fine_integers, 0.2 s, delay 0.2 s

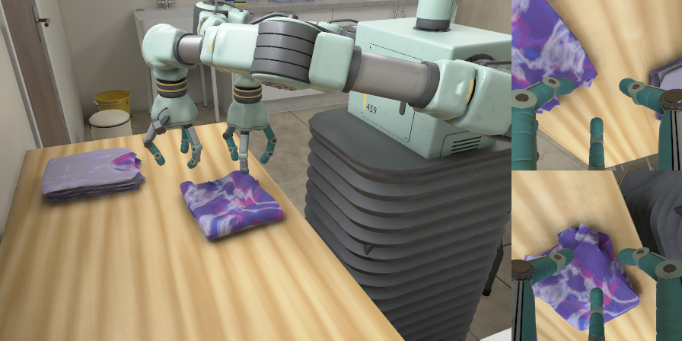R 355 -144 77, 0 -2 -100, -50 87 -2, 61, tips 0 -39 147, 33 19 147, -33 19 147. L 508 -170 104, 0 -7 -100, 100 0 0, 61, tips 0 38 146, 33 -19 146, -33 -19 146. Base. Camera 637 631 509, -32 -81 -49, -93 36 0
35507,-14403,7674,8064,-30313,380,6064,0,-3872,14680,3288,1889,14674,-3324,1905,14676,50847,-17034,10373,21892,21863,-743,6103,0,3841,14624,3326,-1930,14613,-3345,-1942,14629,0,0,0

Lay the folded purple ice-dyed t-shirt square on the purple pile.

35850,-13044,5439,8131,-30328,-65,6208,0,-3924,14696,3378,1927,14688,-3412,1951,14690,50935,-15835,9009,22067,22017,-382,6241,0,3886,14633,3396,-1985,14623,-3421,-2001,14634,0,9,3
